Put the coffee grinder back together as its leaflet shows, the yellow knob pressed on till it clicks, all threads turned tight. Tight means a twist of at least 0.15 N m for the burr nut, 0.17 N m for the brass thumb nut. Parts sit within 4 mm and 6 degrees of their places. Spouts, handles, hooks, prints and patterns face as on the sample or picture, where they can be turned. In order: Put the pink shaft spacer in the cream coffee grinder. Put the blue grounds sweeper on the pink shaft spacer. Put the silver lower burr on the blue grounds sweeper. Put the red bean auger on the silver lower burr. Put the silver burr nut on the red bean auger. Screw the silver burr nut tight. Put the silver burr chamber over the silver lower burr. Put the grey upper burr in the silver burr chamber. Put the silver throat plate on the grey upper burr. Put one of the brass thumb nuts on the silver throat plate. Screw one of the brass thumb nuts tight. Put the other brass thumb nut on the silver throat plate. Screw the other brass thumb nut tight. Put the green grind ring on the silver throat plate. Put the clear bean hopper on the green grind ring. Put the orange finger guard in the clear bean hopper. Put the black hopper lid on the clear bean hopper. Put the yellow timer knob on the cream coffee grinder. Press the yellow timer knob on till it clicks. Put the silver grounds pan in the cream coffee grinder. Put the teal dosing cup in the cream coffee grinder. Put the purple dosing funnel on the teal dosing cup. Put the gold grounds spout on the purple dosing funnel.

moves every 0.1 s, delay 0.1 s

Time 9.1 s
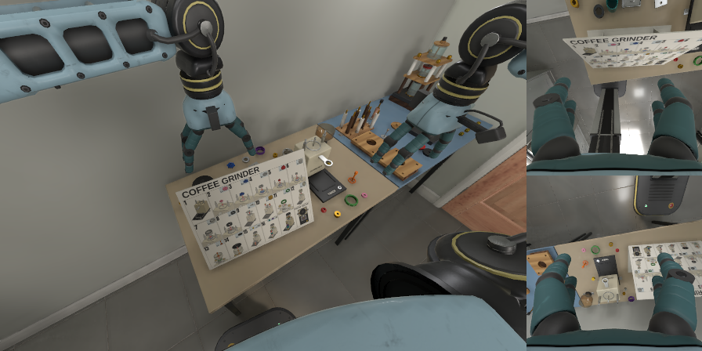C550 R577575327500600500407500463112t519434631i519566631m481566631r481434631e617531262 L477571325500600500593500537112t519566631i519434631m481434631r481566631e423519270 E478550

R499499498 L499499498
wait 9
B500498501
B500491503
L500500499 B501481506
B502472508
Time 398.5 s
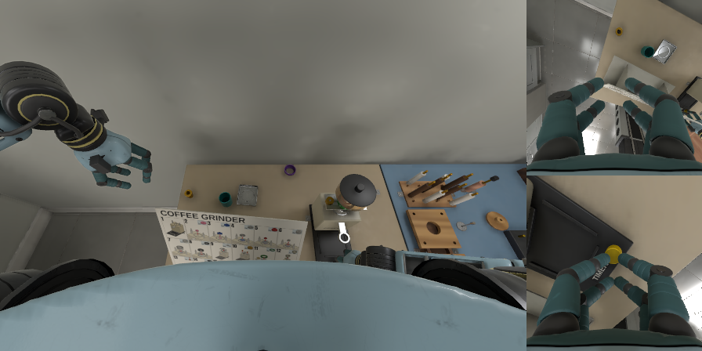C562 R572686260500600501555500416010t519487630i519513631m481507629r481492629e622575244 L425601304500600500594500534027t519522631i519478631m481478631r481521631e372548249 E500562

Rt500505499
hold
hold
R500502500499502501500t500504498
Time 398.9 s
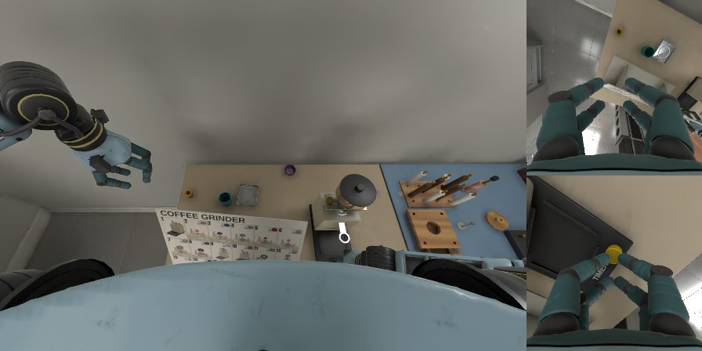C562 R572686260500600501555500416009t519487631i519513630m481507629r481492629e622575244 L425601304500600500594500534027t519522631i519478631m481478631r481521631e372548249 E500562

R500503500499504501500
R499504500500507501500
R499506501500510500500
R499507501500512500500
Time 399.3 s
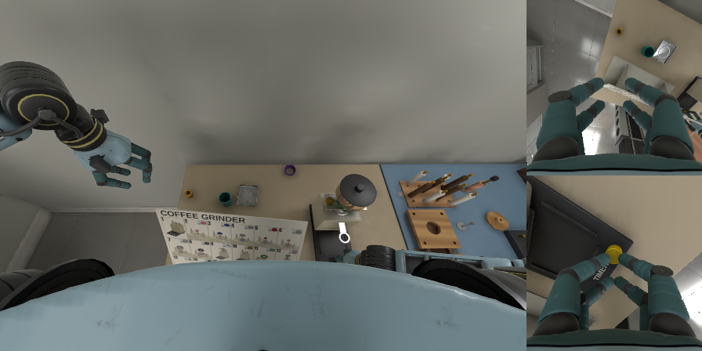C562 R572686260500600500552500415009t519488630i519513630m481507629r481492629e622575244 L425601304500600500594500534027t519522631i519478631m481478631r481521631e373548249 E500562

R500508501500513500500
R500508501500511501500e497505504
R500508501499509501500t500503500
R500508500499506501500t500503500i500490497m500499499r500501499
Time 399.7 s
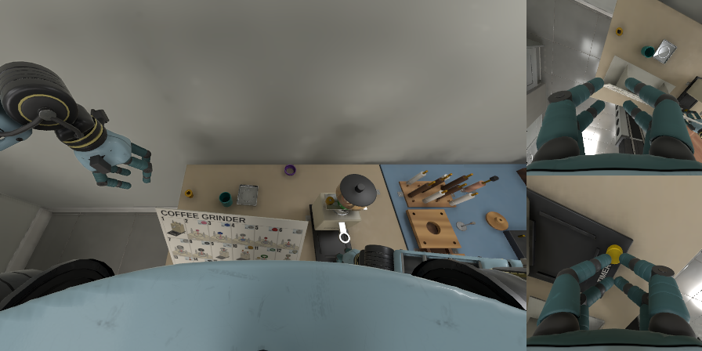C562 R572686261501600501541501409009t518489629i519515631m481507629r481492629e622576244 L425601304501600500594499534027t519522631i519478631m481478631r481521631e373548249 E500562

hold
Rt500501500i500490497
Rt501501501
hold
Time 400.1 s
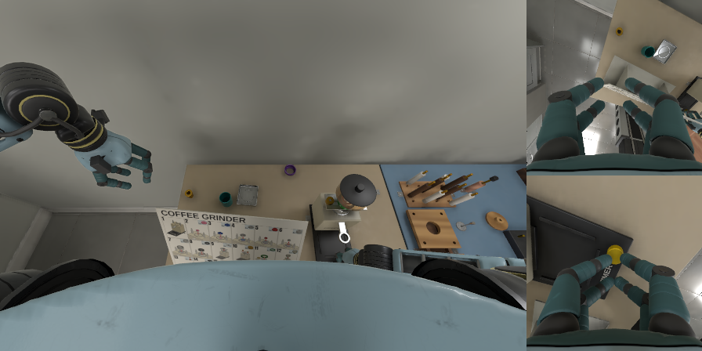C562 R572687261501600501537501407010t518490628i519515631m481507628r481492628e622576245 L425601304501600500594499534027t519522631i519478631m481478631r481521631e373548249 E500562

hold
R501506498
R501504498
R501502498
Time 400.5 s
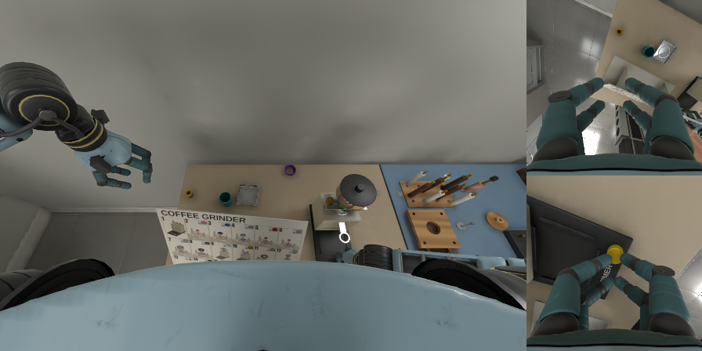C562 R572687261501600502537501407010t518490629i519515631m481507628r481492628e622576245 L425601304501600500594499534027t519522631i519478631m481478631r481521631e373548249 E500562

R501501499t500502500i500490497
R501501499t500503499i500489496m500498499r500502499
Rt500504499i500488496m500497499r500504499
R500501499t500505498i500487495m500495498r500505498
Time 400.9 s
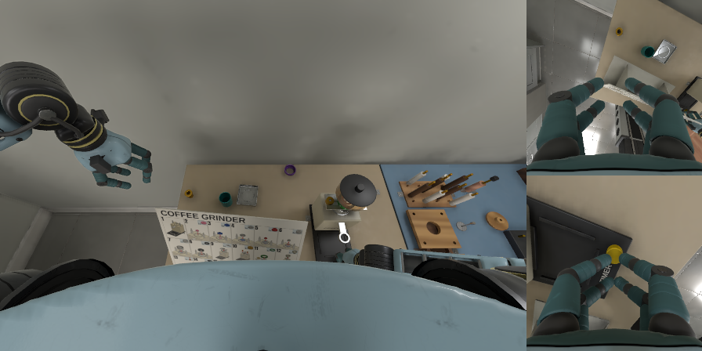C562 R572686261500600501537501407009t518489629i519514631m481507628r481493628e622576245 L425601304501600500594500534027t519522631i519478631m481478631r481521631e373548249 E500562

Rt500506498i500487495m500494498r500506498
Rt500507497i500487494m500493497r500506497
Rt500508497i500486494m500493496r500507496
R500500499500500500500t500509497i500485494m500492496r500508496
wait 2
Ri500485493
hold
Rt501505497i500489495m500497498r500503498
Rt501496500i500501499m500507502r500493502
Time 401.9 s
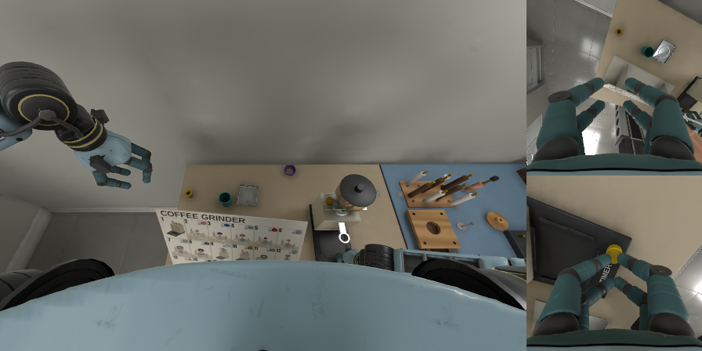C562 R571686261500600500536500407007t518489630i519511630m481506628r481494628e622576245 L425601304500600500594500534027t519522631i519478631m481478631r481521631e372548249 E500562

Rt500489501i500510501m500516503r500484503
Rt500488501i500513501m500517503r500484503
Rt500490501i500513501m500512502
Rt500496501i500506501
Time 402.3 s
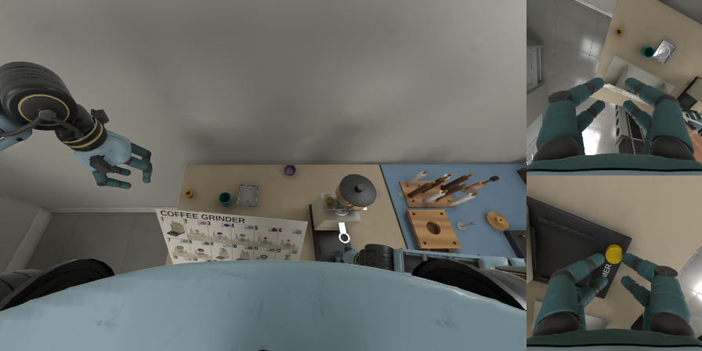C562 R571686261500600500536500407026t518478631i519520631m481520631r481480631e621576245 L425601304500600500594500534027t519522631i519478631m481478631r481521631e372548249 E500562

Ri500502500
hold
R500498499
R500496499
R500490499
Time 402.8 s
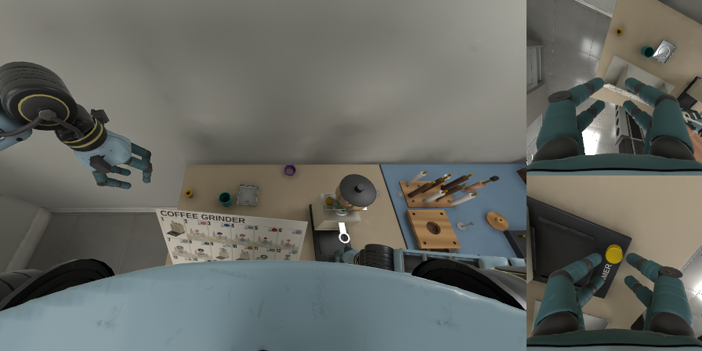C562 R571686261500600500536500407032t519476632i519524631m481523631r481477631e621576245 L425601304500600500594500534027t519522631i519478631m481478631r481521631e372548249 E500562

R500484499
R500482499
R500482499
R500487499
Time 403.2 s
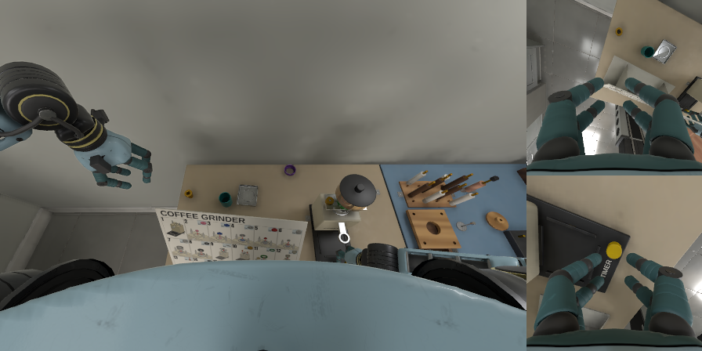C562 R571682260500600500536500407032t519476632i519524631m481523631r481477631e623573244 L425601304500600500594500534027t519522631i519478631m481478631r481521631e372548249 E500562

hold
hold
hold
hold
hold
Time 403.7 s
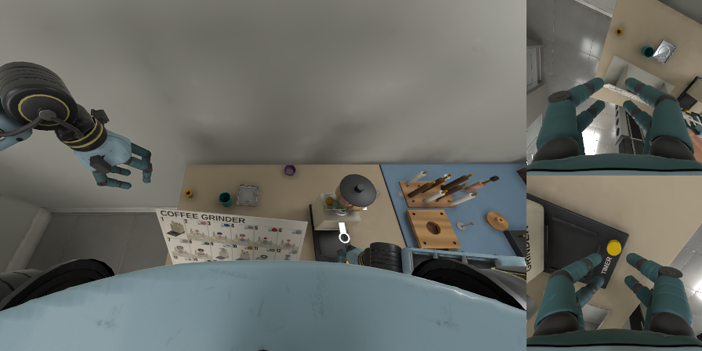C562 R571679260500600500536500407032t519476632i519524631m481523631r481477631e623571244 L425601304500600500594500534027t519522631i519478631m481478631r481521631e372548248 E500562

hold
R506498500t500491499i500509500m500510500r500490500
R512495501500499500500t500479499i500521500m500522500r500478500
R525490503500497500500t500470500i500531500m500532500r500468500
R538486505500495500500t500475500i500527500m500527500r500473500
R550480507500493500500m500517499
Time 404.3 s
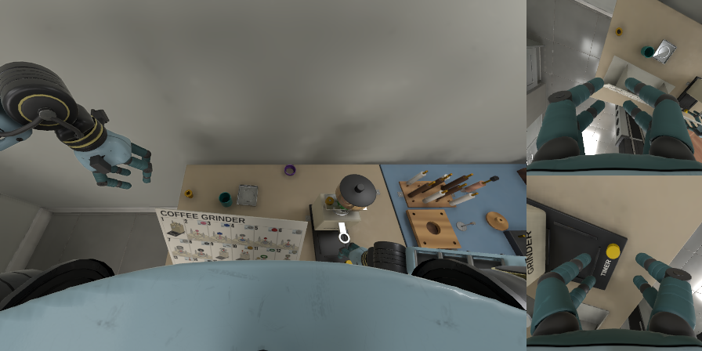C562 R574678261500600500537500407070t519456632i519542632m481542632r481458632e624568244 L425601304500600500594500534027t519522631i519478631m481478631r481521631e372548248 E500562

R559476509500492500500
R564472510500491500500
R565469512500491500500t500499500
R565466514501490500500
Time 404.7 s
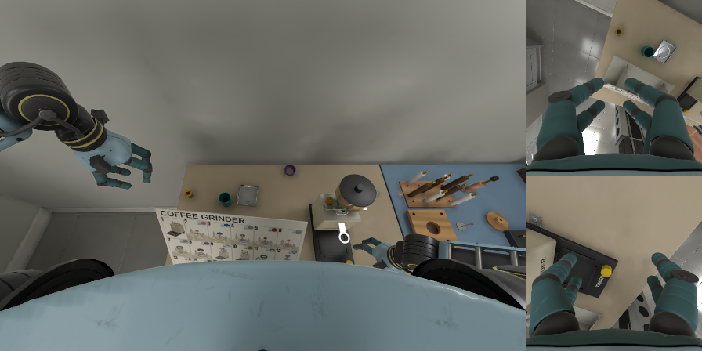C562 R593670264500600500546500411101t519442631i519558631m481558631r481442631e627549240 L425601304500600500594500534027t519522631i519478631m481478631r481521631e372548249 E500562

R563464515501489500500
R560461517501488500500
R556458520500487500500
R549453523500486500500e490461493
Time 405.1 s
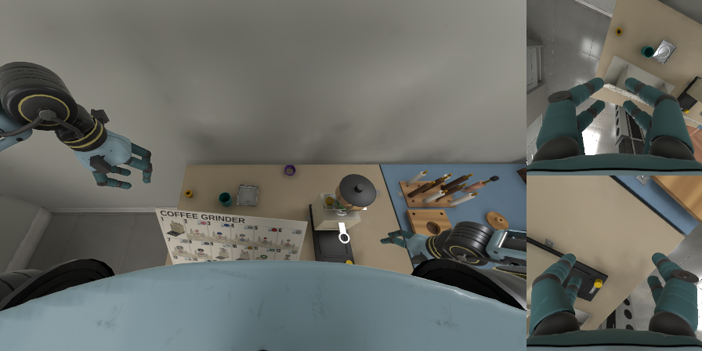C562 R610661268500600500554500416101t519441631i519558631m481559631r481442631e626537238 L425601304500600500594500534027t519522631i519478631m481478631r481521631e372548249 E500562

R541448526500484500500
R528444529501483500500
R514441530501482500500
R497441531500481501500
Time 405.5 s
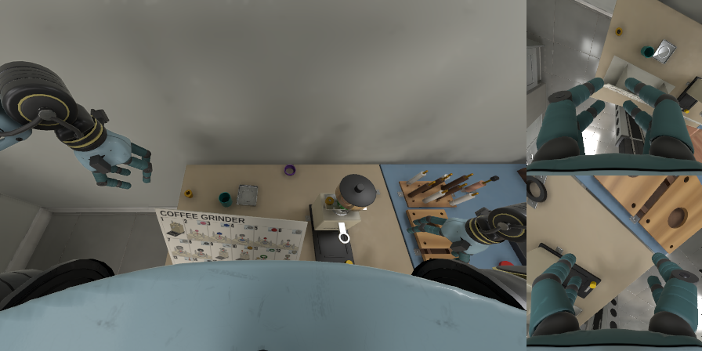C562 R624646276500600500567500425101t519441631i519558631m481559631r481442631e623525236 L425601304500600500594500534027t519522631i519478631m481478631r481521631e372548248 E500562

R482443531500482501500
R468447530500483500500
R457451528500484500500
R449455526500486500500
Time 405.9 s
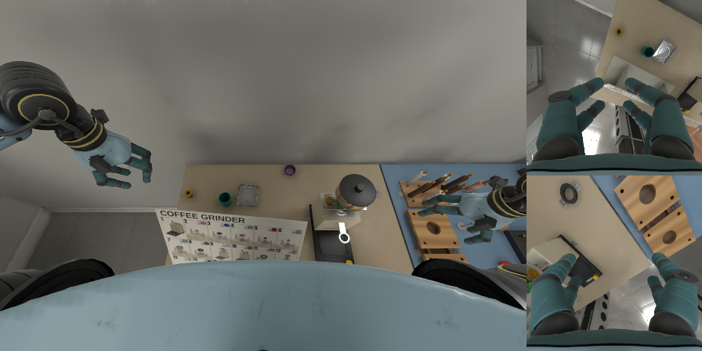C562 R622628286500600501579500439101t519441631i519558631m481559631r481442631e619518232 L425601304500600500594500534027t519522631i519478631m481478631r481521631e372548249 E500562

R444459524499487500500
R440463522500488501500
R438466521500489501500
R436468520500490501500
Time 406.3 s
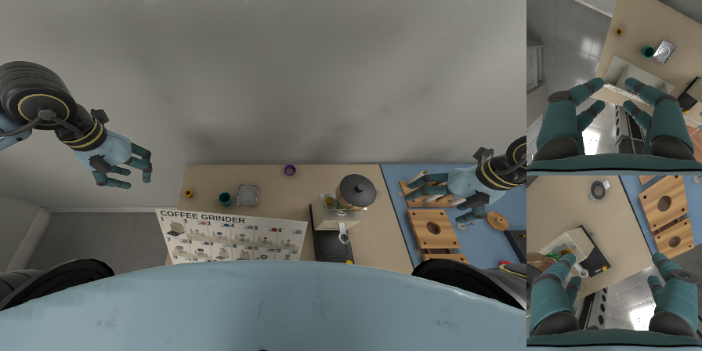C562 R606614294500600500587500451101t519441631i519558631m481559631r481442631e619516232 L425601304500600500594500534027t519522631i519478631m481478631r481521631e372548249 E500562

R436470519500490500500
R439474517500491500500
R445477515500493500500e517547534
R457483511500495501500
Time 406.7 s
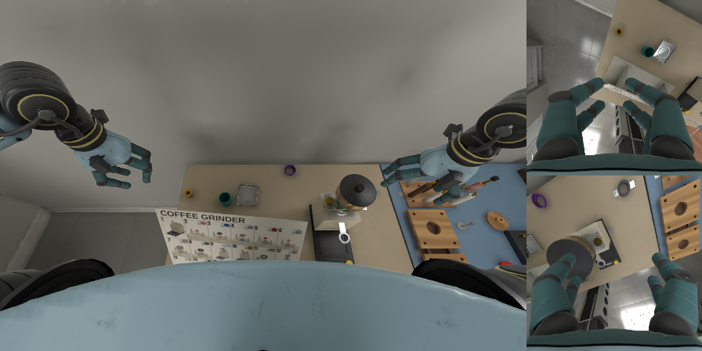C562 R587605301501600500592499462101t519441631i519558631m481559631r481442631e622522239 L425601304500600500594500534027t519522631i519478631m481478631r481521631e372548248 E500562

R470488508e508531523
R483493504e503519515
R491496501501500501500e501509507
hold
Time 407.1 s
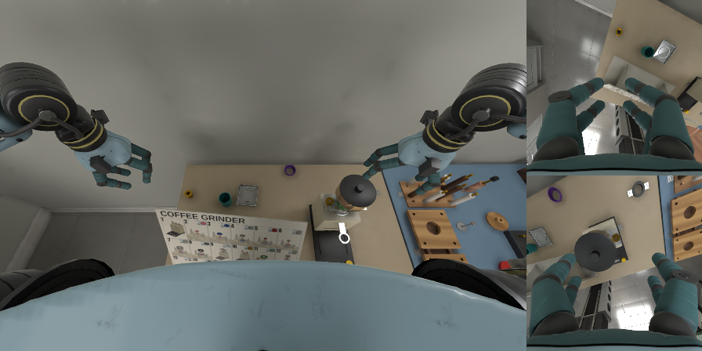C562 R575601304501600500594499466101t519441631i519558631m481559631r481442631e625532247 L425601304500600500594500534027t519522631i519478631m481478631r481521631e372548248 E500562

hold
hold
hold
R500498499 L500497499
R500491499e500492500 L500491499e500492501
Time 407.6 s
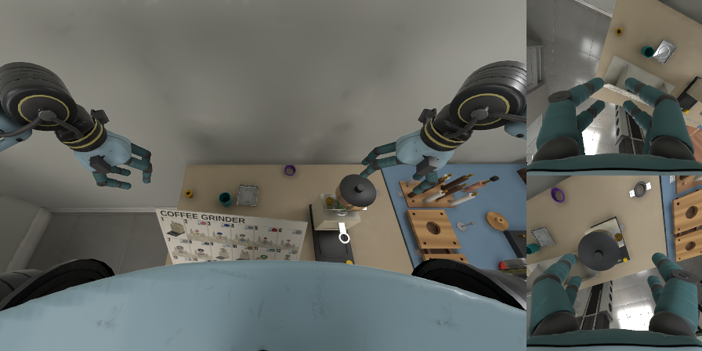C562 R574600304500600500594500466101t519441631i519558631m481559631r481442631e625533248 L425601304500600500594500534027t519522631i519478631m481478631r481521631e372548248 E500562

R500482499e500483500 L500482499e500483501
R500473498e500475500 L500473499e500475501
R501467498e500471499 L500467499e500471501
R501466498e500470499 L500466499e500470501
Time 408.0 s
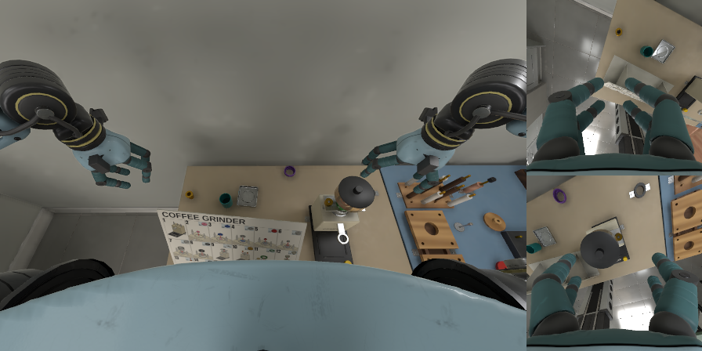C562 R574600304500600500594500466101t519441631i519558631m481559631r481442631e625533247 L425600304500600500594500534027t519522631i519478631m481478631r481521631e372548248 E500562

R501468499e500469500 L500468498e500470501
R500473499e500470501 L500473499e500470500
R500482499e500476502 L500482499e500476500
L500490499
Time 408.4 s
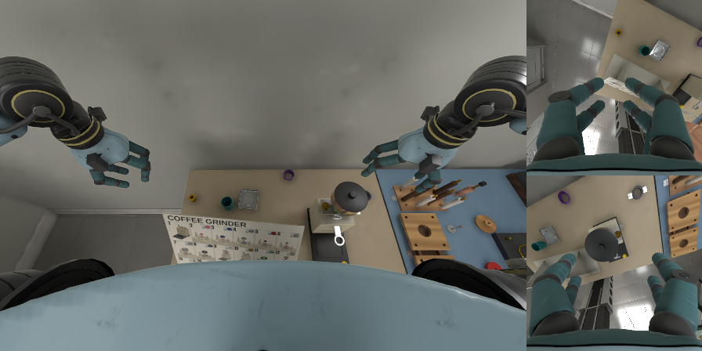C562 R575599304500600500594500466101t519441631i519558631m481559631r481442631e625533247 L425599304500600500594500534027t519522631i519478631m481478631r481521631e372548248 E500562

R500496498
hold
hold
hold
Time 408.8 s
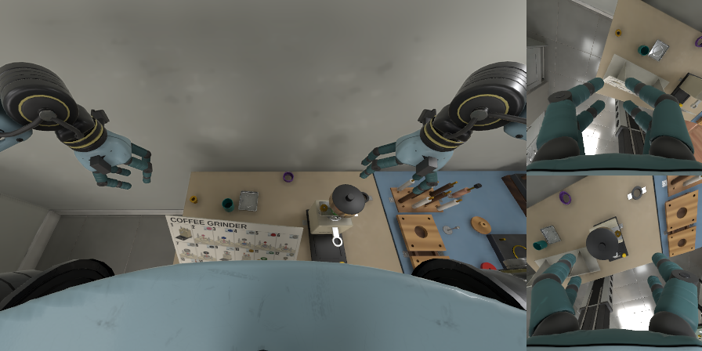C562 R574601304500600500594500466101t519441631i519558631m481559631r481442631e625534248 L425601304500600500594500534027t519522631i519478631m481478631r481521631e372548248 E500562

hold
B505500500
B517499501
B530499501
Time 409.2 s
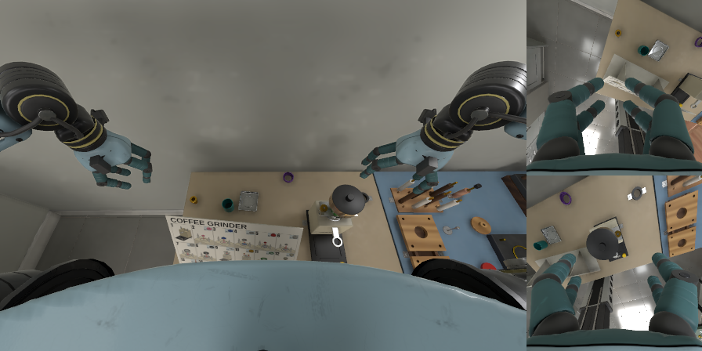C562 R574600305500600501594500466101t519441631i519558631m481559631r481442631e625534248 L425601305500600500594500534027t519522631i519478631m481478631r481521631e372548249 E500562

B537498502
B535498501
B525499501
B511500500
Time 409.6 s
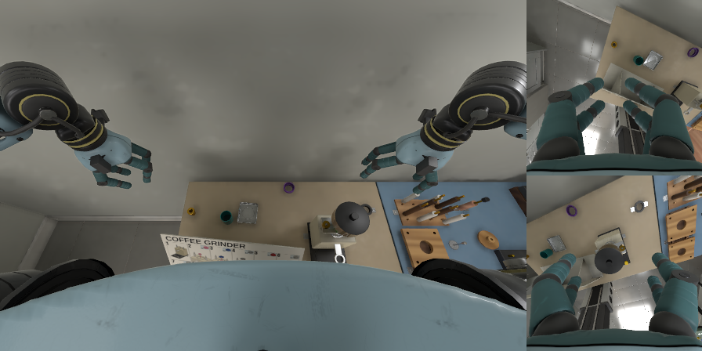C563 R575601304500600500594500466101t519441631i519558631m481559631r481442631e625533244 L425601304500600499594500534027t519522631i519478631m481478631r481521631e372548245 E500562

hold
hold
hold
hold
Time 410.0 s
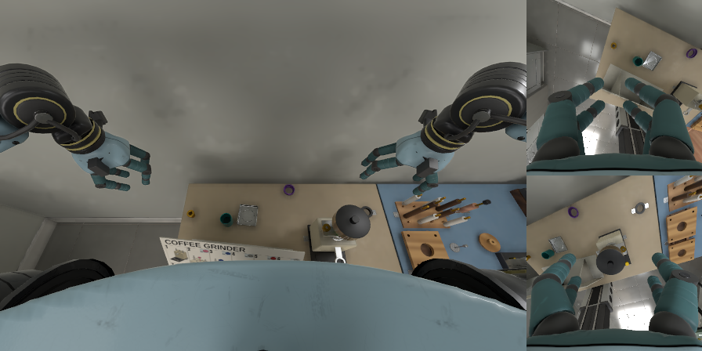C562 R574600304500600501594501466101t519441631i519558631m481559631r481442631e625535249 L425600304500600501594499534027t519522631i519478631m481478631r481521631e372548249 E500562

hold
hold
hold
hold
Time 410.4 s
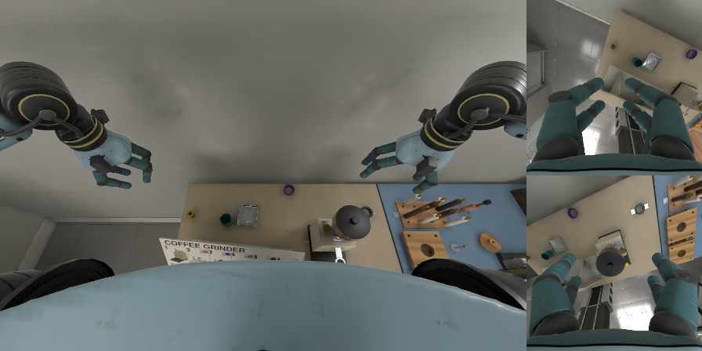C562 R575601304500600500594500466101t519441631i519558631m481559631r481442631e625533246 L425601304500600499594500534027t519522631i519478631m481478631r481521631e372548247 E500562

hold
hold
hold
hold
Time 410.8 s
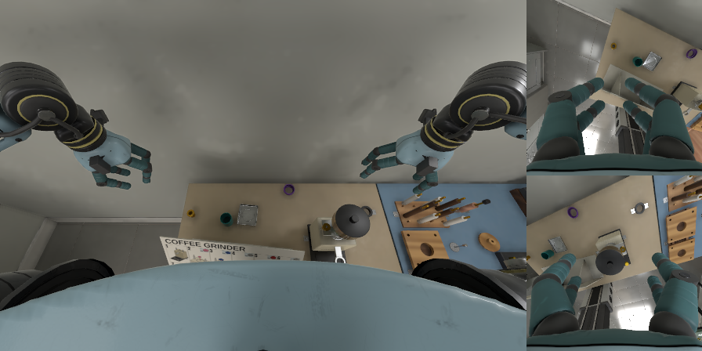C562 R574600304500600501594500466101t519441631i519558631m481559631r481442631e625534248 L425601304500600500594500534027t519522631i519478631m481478631r481521631e372548249 E500562

hold
hold
R502499497500501500500
R505499496500502500500e505518494
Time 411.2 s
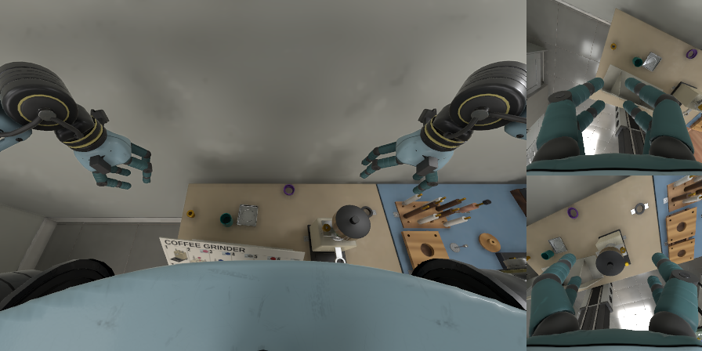C562 R574600304500600500594500466101t519441631i519558631m481559631r481442631e625534247 L425601304500600500594500534027t519522631i519478631m481478631r481521631e372548248 E500562

R507499497e507536494
R505500498e507551497
R500500499500500500500e503558503
R496501499500499500500e498551509
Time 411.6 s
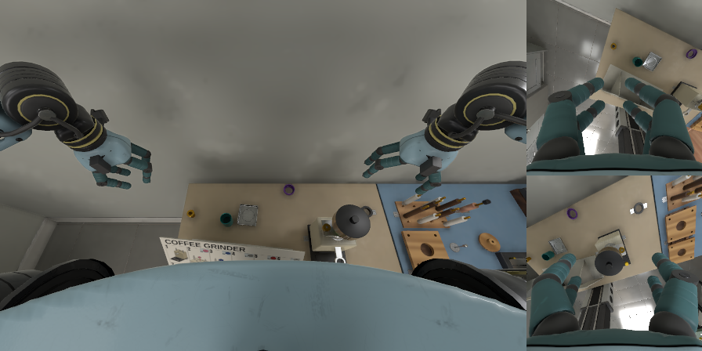C562 R576600304499600500593501464102t519441631i519558631m481559631r481442631e627542246 L425601304500600500594500534027t519522631i519478631m481478631r481521631e372548248 E500562

R494499500500498499500e498536510
Re498521508
hold
hold
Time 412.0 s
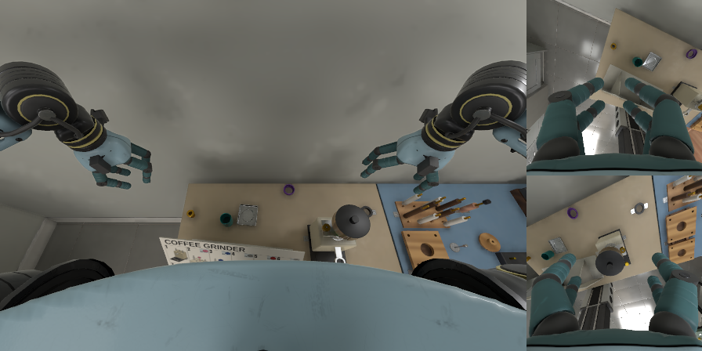C562 R575600304500600500594500465102t519441631i519558631m481559631r481441631e626555248 L425601304500600500594500534027t519522631i519478631m481478631r481521631e372548248 E500562

hold
hold
hold
L503504499500499500500t500503500i500497500m500497500r500503500
L506510500500497500500t500515500i500485500m500485500r500515500
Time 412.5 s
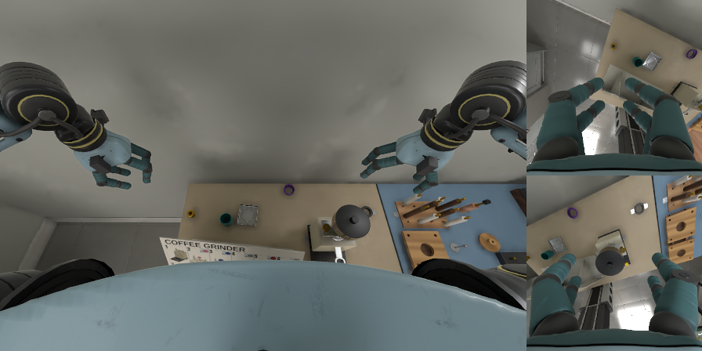C562 R575600304500600500594500466102t519441631i519558631m481559631r481441631e626556249 L425601304500600500594500534027t519522631i519478631m481478631r481521631e372548248 E500562

L513522501500493500500t500526500i500474500m500474500r500526500
L520534502500488500500t500532500i500467500m500467500r500534500
L528546504500484500500
R500500499 L533555504500482500500r500515499
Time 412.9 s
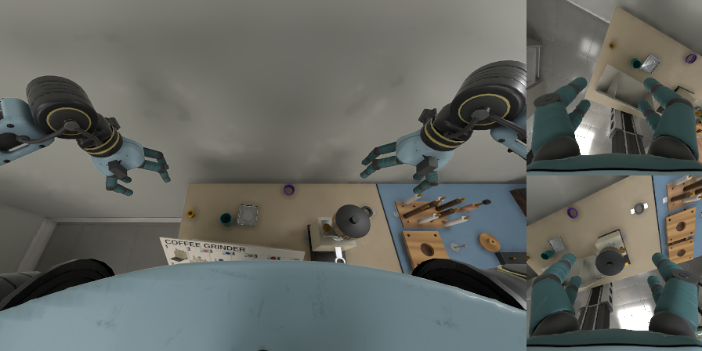C562 R575600304500600500594500466102t519441631i519558631m481559631r481441631e626556249 L429608305500600499591500542085t519552632i519451632m481451632r481550632e373548252 E500562

L536559505501480500500i500494499
L537562504501479500500
L538563504501479500500e523517549
L538563504501479499500m500499500e527522547
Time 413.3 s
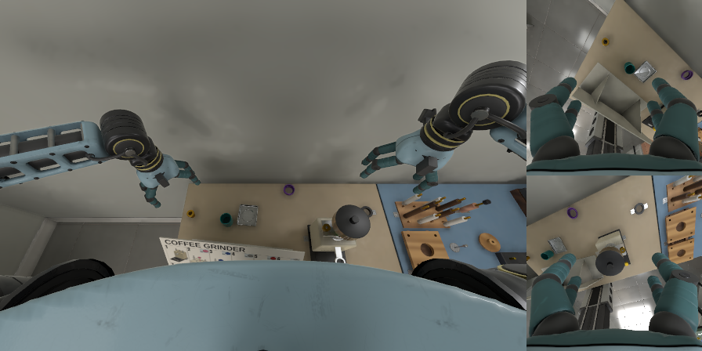C562 R574600304500600500594500466102t519441631i519558631m481559631r481441631e626556249 L439626307499600499580501560101t519558631i519442631m481442631r481559631e377552265 E500562

L538563504501479499500
L538563504501479499500
L538563505501479500500
L538563504501479500500
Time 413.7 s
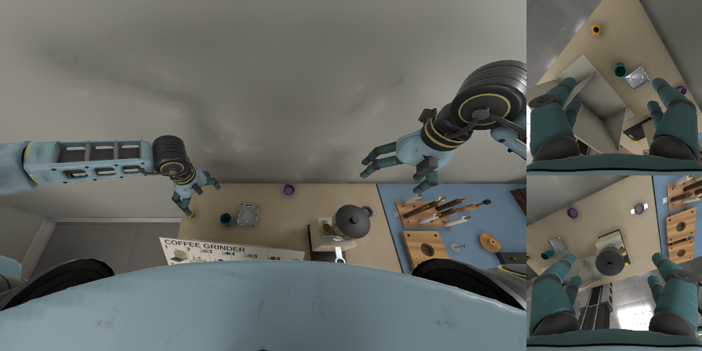C562 R574600304500600500594500466102t519441631i519558631m481559631r481441631e626556249 L451645308500600499565501576101t519558631i519441631m481441631r481559631e385559279 E500562

L538563505501479500500
L538563505502478499500
L537563505502478499500
L537563504501478499500e548541512
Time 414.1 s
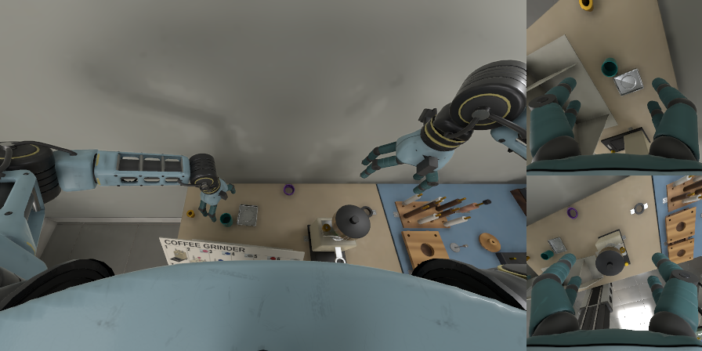C562 R574600304500600500594500466102t519441631i519558631m481559631r481441631e626556248 L462665310499600499546501589101t519558631i519441631m481441631r481559631e398571288 E500562

L537563504501479499500
L537562505501479500500
L535558505501480500500
L531552504501482500500
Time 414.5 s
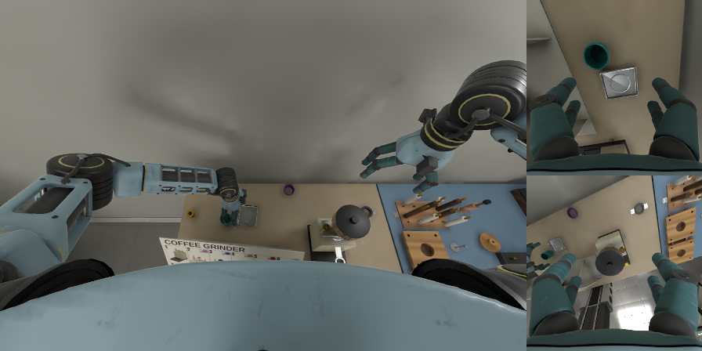C562 R574600304500600500594500466102t519441631i519558631m481559631r481441631e626556248 L474685312500600499525501597101t519558631i519441631m481441631r481559631e413584291 E500562

L524540503502486499500
L516528502502490499500
L509516501
hold
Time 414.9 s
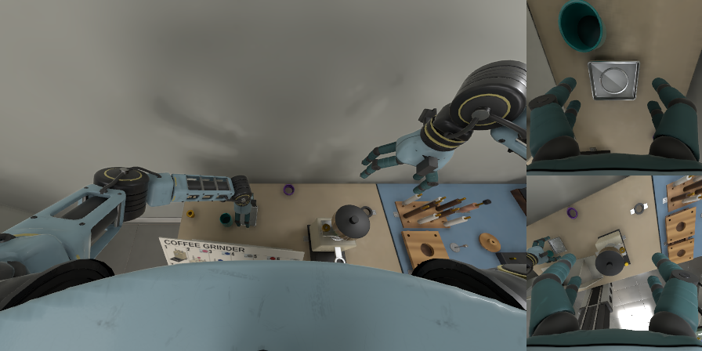C562 R574600304500600500594500466102t519441631i519558631m481559631r481441631e626556248 L481698313500600500510500600101t519558631i519441631m481441631r481559631e427594289 E500562

hold
hold
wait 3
L499503499
L499507499
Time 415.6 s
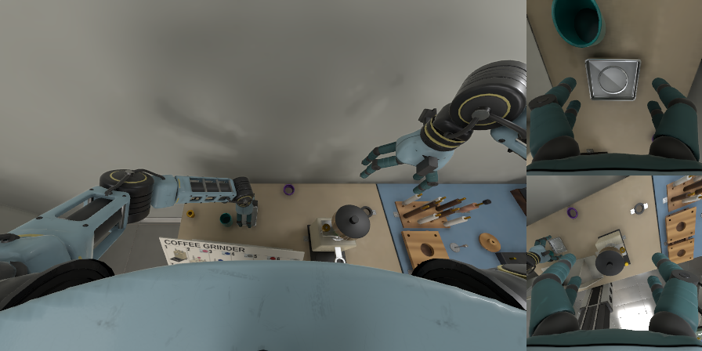C562 R574600304500600500594500466102t519441631i519558631m481559631r481441631e626556248 L482698313500600500509500600101t519558631i519441631m481441631r481559631e428595288 E500562

L499514498500499500500
L499519497
L499521497
L499520497
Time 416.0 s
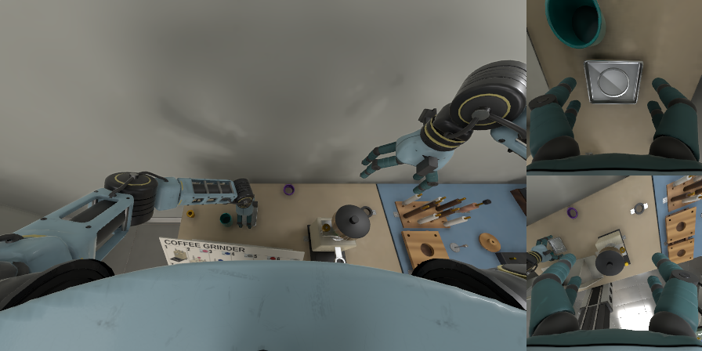C562 R574600304500600500594500466102t519441631i519558631m481559631r481441631e626556248 L482702313500600500509500600101t519558631i519441631m481441631r481559631e430596287 E500562

L499517499
L499514499
L499510499500500500500
L499506499
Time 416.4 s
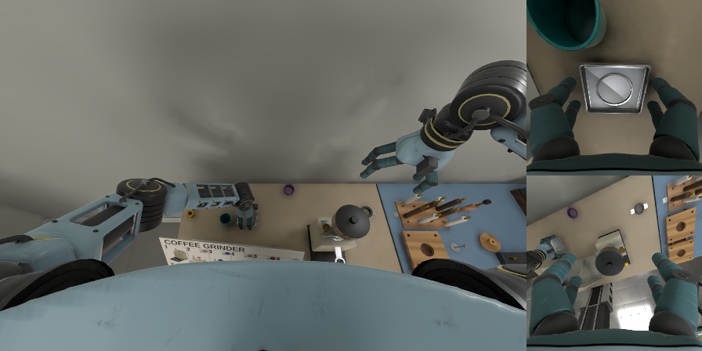C562 R574600304500600500594500466102t519441631i519558631m481559631r481441631e626556248 L482708313500600500508500600101t519558631i519441631m481441631r481559631e434599285 E500562

hold
L500501499
hold
hold
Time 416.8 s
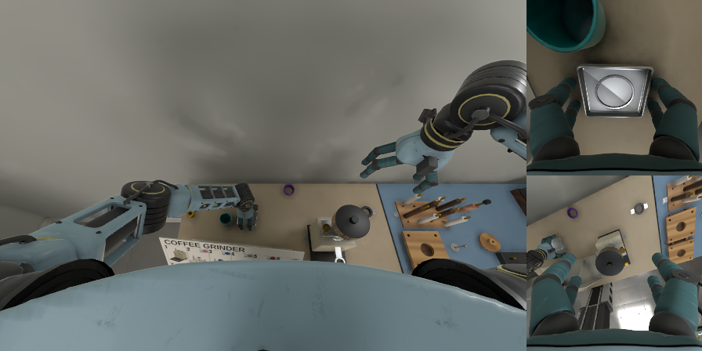C562 R574600304500600500594500466102t519441631i519558631m481559631r481441631e626556248 L482709313500600500508500600101t519558631i519441631m481441631r481559631e436600284 E500562

hold
Lt500488500i500512500m500512500r500488500
hold
Lt500489500i500512500m500512500r500488500
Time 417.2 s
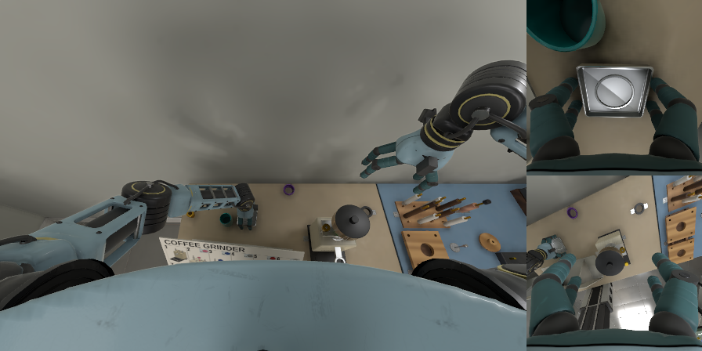C562 R574600304500600500594500466102t519441631i519558631m481559631r481441631e626556248 L482710313500600500508500600090t519553631i519446631m481446631r481554631e436600284 E500562

Lt500500501i500504501m500503501r500498501
Lt500496501i500510502m500509502r500493502
Lt500492501i500515502m500514502r500487502
Lt500491501
hold
L499499499
L499498499
L499494499
L500488498
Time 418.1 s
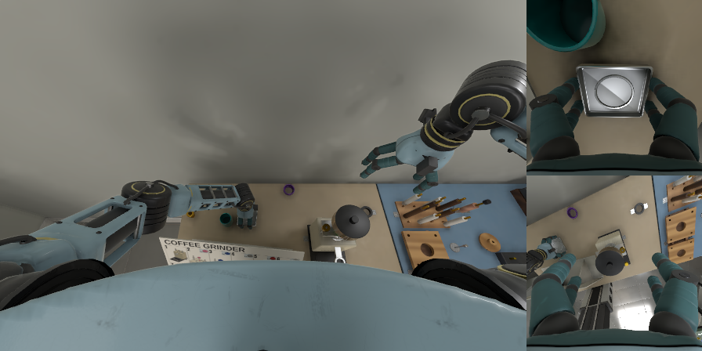C562 R574600304500600500594500466102t519441631i519558631m481559631r481441631e626556248 L482709313500600500508500600088t519552631i519448631m481448631r481552631e436600284 E500562

L504482494500499500500
L510479488500497500500
L516481481500495500500
L520488476500493500500
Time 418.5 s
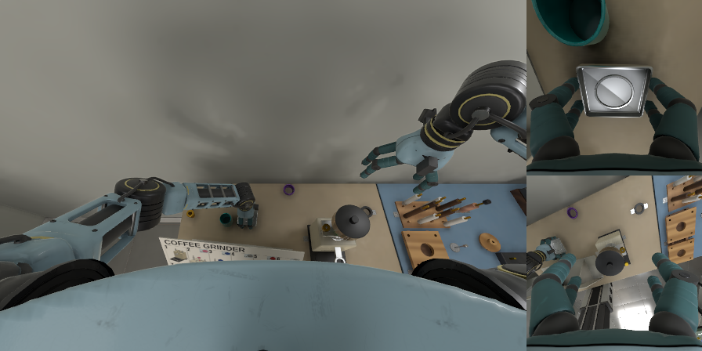C562 R574600304500600500594500466102t519441631i519558631m481559631r481441631e626556248 L483705312500600500507500600088t519552631i519448631m481448631r481552631e433598286 E500562

L520496477500494500500
L515502481500495500500
L509505488
hold
